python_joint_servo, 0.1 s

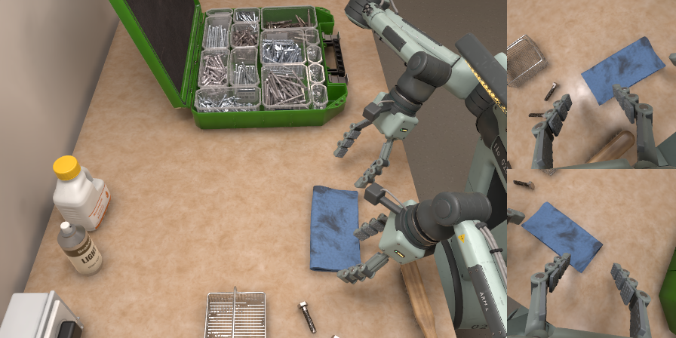R joints 108 42 -70 138 -88 93 77, 404 -58 930, 49 19 -85, 36 -93 0, 80. L joints 108 63 -71 137 98 -88 -128, 425 150 930, 46 -22 -86, -43 -90 0, 81. Torso joints 218. Camera 568 570 1669, 4 -65 -76, -100 -1 -5
right.servo_j([1.890, 0.732, -1.224, 2.415, -1.537, 1.628, 1.346])
right.gripper.move(0.080)
left.servo_j([1.887, 1.104, -1.247, 2.399, 1.707, -1.533, -2.234])
left.gripper.move(0.081)
torso.move(0.218)

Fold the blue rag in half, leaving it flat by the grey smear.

right.servo_j([1.916, 0.795, -1.171, 2.408, -1.497, 1.643, 1.282])
right.gripper.move(0.113)
left.servo_j([1.914, 1.123, -1.214, 2.335, 1.762, -1.581, -2.310])
left.gripper.move(0.114)
